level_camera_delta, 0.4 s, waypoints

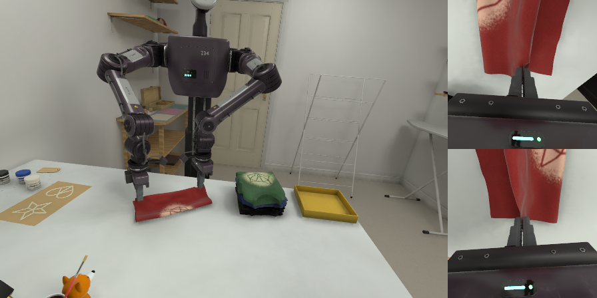R -282 483 745, -5 100 8, 50 9 -86, 2. L -67 483 870, -5 100 8, -50 -9 86, 2. Base. Camera 548, 2 34 94, 100 -7 0

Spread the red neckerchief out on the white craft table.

R490519520505500503503 L489519520505500503502 B500500500
